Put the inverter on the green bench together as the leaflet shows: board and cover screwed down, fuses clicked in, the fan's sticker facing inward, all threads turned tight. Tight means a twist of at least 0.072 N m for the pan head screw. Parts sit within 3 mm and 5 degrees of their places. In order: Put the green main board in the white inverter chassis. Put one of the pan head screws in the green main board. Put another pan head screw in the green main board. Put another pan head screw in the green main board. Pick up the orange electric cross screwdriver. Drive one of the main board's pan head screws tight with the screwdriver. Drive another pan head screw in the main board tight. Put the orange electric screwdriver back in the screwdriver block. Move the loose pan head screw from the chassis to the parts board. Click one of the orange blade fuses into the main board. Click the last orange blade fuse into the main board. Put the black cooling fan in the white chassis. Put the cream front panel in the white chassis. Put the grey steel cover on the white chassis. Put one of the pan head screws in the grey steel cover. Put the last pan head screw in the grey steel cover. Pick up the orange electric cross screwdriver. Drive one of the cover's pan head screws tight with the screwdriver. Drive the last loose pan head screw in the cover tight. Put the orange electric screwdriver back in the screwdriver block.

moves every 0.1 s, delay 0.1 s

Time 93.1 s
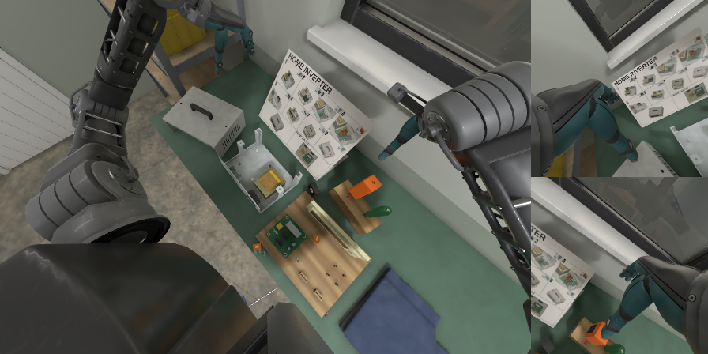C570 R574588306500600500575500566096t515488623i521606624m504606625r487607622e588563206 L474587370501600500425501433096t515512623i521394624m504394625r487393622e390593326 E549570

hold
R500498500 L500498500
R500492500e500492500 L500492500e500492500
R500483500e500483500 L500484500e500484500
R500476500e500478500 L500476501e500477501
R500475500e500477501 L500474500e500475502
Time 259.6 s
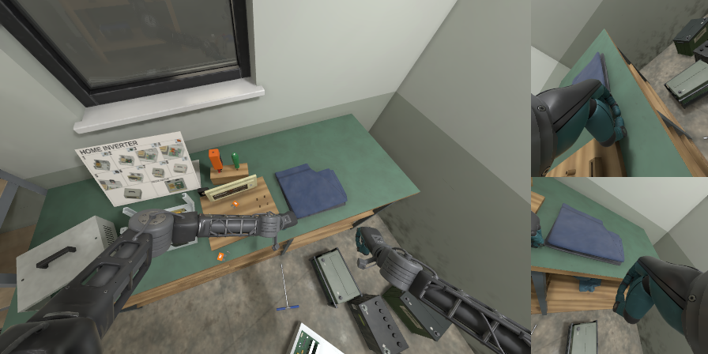C559 R586672288500600500518500598000t518539606i519551607m506544568r490541560e632583199 L521703314493599516409500459000t518463606i519445608m506456574r490460566e423615281 E511559

Lt500499499i500502499
Lt500496498i500503498m500500497r500500497
hold
Lm500500497r500500497
Lm500500497r500500497
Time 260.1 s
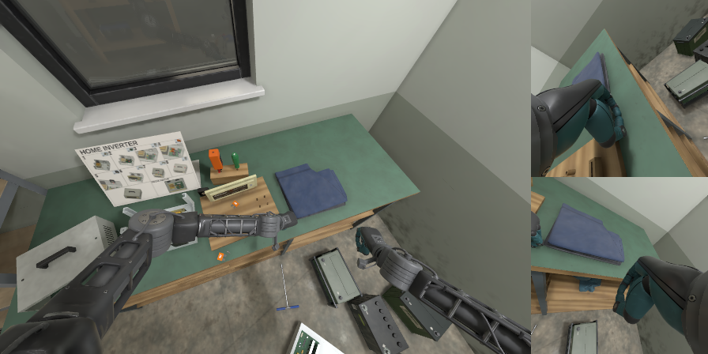C559 R586672288500600500518500598000t518539606i519551607m506544568r490541560e632583199 L521703314493599516409500460000t518463606i519448607m507456572r490460563e423615281 E511559

Lm500500497
Lm500500497r500500497
L500496500m500500497r500499497
L500492500
L500489500m500499497
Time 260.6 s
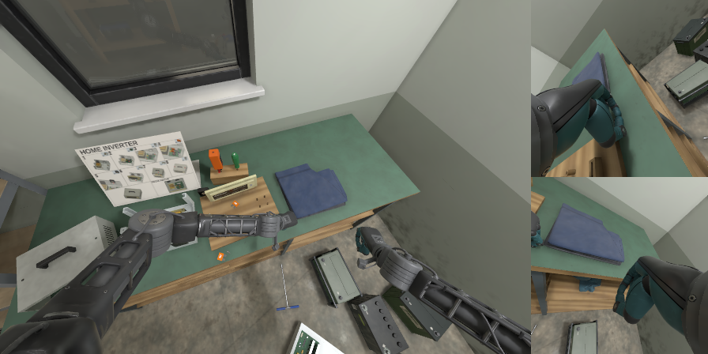C559 R586672288500600500518500598000t518539606i519551607m506544568r490541560e632583199 L521702314493599516409500460000t518463606i519448607m507456567r490459559e422615281 E511559

L499488501r500499499
L500487501
L500488500
L500493499
L500498500
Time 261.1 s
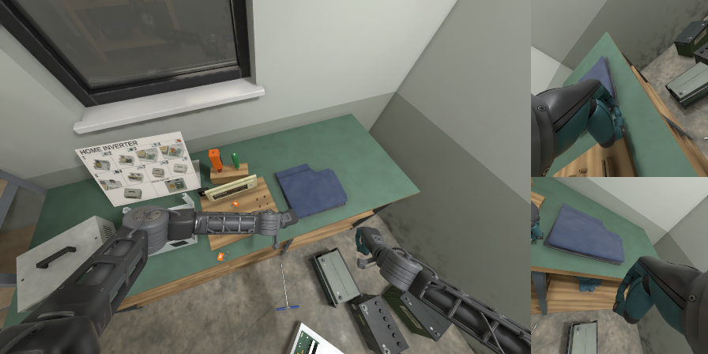C559 R586672288500600500518500598000t518539606i519551607m506544568r490541560e633583199 L521696314493599516409500460000t518463606i519448607m507455564r490458557e420612283 E511559

hold
hold
hold
L499499500
L498492500500504500500
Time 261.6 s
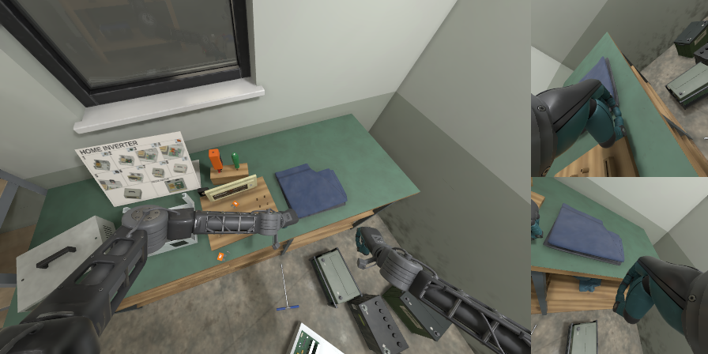C559 R586672288500600500518500598000t518539606i519551607m506544568r490541560e632583199 L521695314493599516409500460000t518463606i519448607m507455564r490458557e420612283 E511559

L495485501500509500500
L482488506500514501500
L469497509500517501500
L460503511500518500500e479464514
L460504510499518500500e485460515
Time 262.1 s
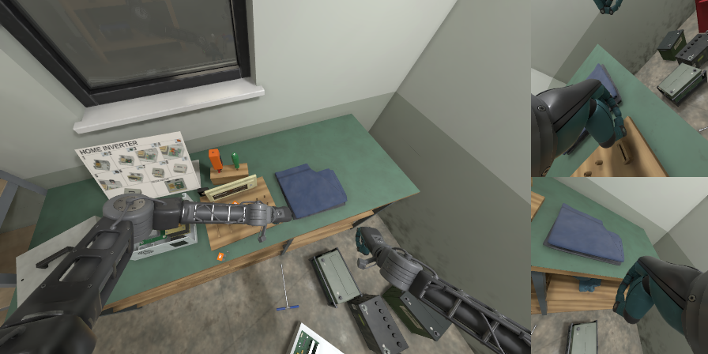C559 R586672288500600500518500598000t518539606i519551607m506544568r490541560e632583199 L512691316496598518402500480000t518463606i519448607m507455564r490458557e413603287 E511559

L467502509499515500500e494462514
L475502507499511500500e501469512
L479502506500509500500e501477508
L480502506500509500500e495490502
L478502507500511500500e480510490
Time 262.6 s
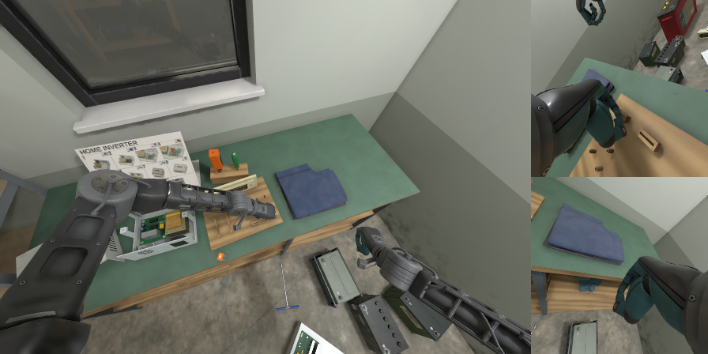C559 R586672288500600500518500598000t518539606i519551607m506544568r490541560e632583199 L497692320501598518400500504000t518463606i519448607m507455564r490458557e409586293 E511559

L473503507499513500500e471526481
L468503508499515500500
L464503511500517500500
L464503511500518500500
L469502509500515500500
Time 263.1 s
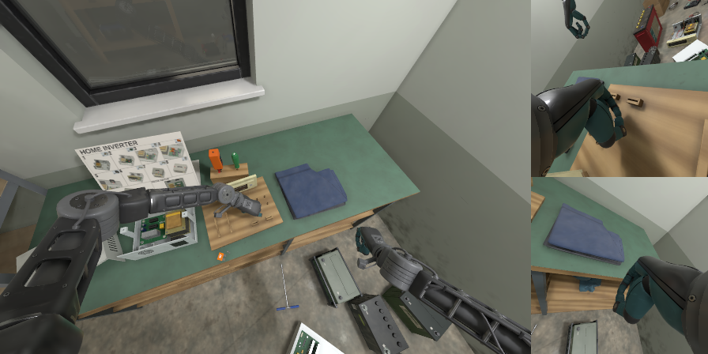C559 R586672288500600500518500598000t518539606i519551607m506544568r490541560e633583199 L481694325505598517404500529000t518463606i519448607m507455564r490458557e397595285 E511559

L477502506500511499500
L489501503
hold
hold
hold
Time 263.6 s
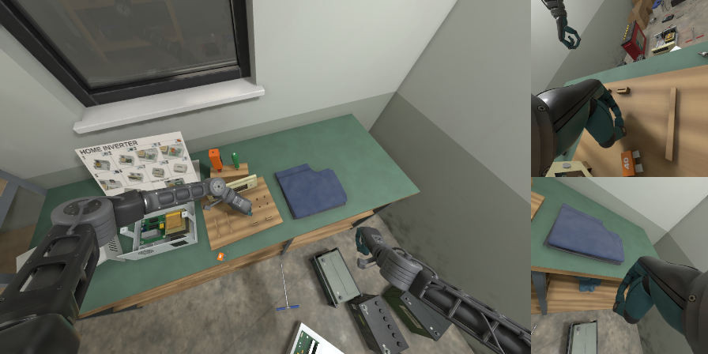C559 R586672288500600500518500598000t518539606i519551607m506544568r490541560e633583199 L473694327508598516409501542000t518463606i519448607m507455564r490458557e394598282 E511559

hold
L500501500
L500503500
L499505500
L499506500
L500506500
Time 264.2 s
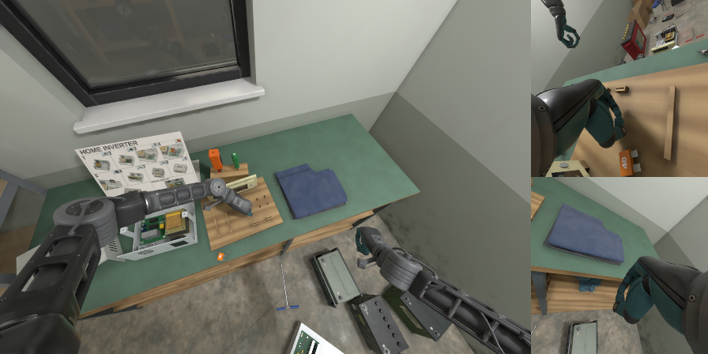C559 R586672288500600500518500598000t518539606i519551607m506544568r490541560e632583199 L473696327508598516409500541000t518463606i519448607m507455564r490458557e395598282 E511559

L500506500
L500505500
L499505500
L500505500
L500505499
